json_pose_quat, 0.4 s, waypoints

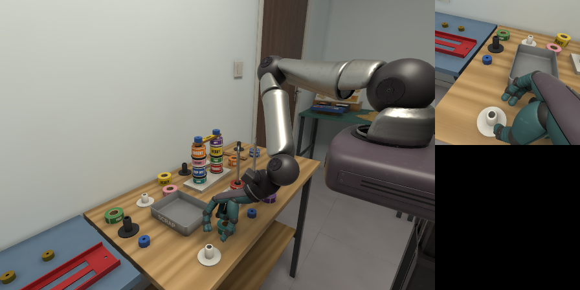R 357 241 867, 2 50 -87, 100 -4 0, 38, tips 15 20 124, 23 73 125, 6 73 125, -10 40 66, -21 39 59. Base. Camera 61 599 1283, 59 -73 -35, -78 -63 0
{"arm": {"position": [0.357, 0.241, 0.867], "rotation": [0.181, -0.697, -0.669, -0.185], "gripper": 0.038, "thumb": [0.015, 0.020, 0.124], "index": [0.023, 0.073, 0.125], "middle": [0.006, 0.073, 0.125], "ring": [-0.010, 0.040, 0.066], "little": [-0.021, 0.039, 0.059]}, "base": [0.000, 0.000, 0.000]}

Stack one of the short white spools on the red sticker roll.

{"arm": {"position": [0.358, 0.261, 0.839], "rotation": [0.180, -0.698, -0.668, -0.186], "gripper": 0.028, "thumb": [0.015, 0.025, 0.124], "index": [0.023, 0.069, 0.125], "middle": [0.006, 0.068, 0.125], "little": [-0.022, 0.039, 0.059]}}
